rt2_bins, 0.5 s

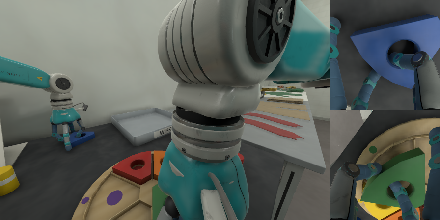R 262 -48 58, -1 1 -100, 83 56 0, 18, tips 0 -16 122, 76 0 122, 0 16 122, -76 0 122. L 588 341 15, 0 -1 -100, 50 -86 0, 18, tips 0 16 122, 76 0 121, 0 -15 122, -75 0 122. Base. Camera 171 -6 243, 96 -6 -27, -7 -100 0

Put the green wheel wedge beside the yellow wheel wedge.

0 128 127 123 128 128 128 249 128 128 128 128 128 128 128 128 128 128 128 128 128 128 128 128 128 128 249 128 128 128 128 128 128 128 128 128 128 128 128 128 128 128
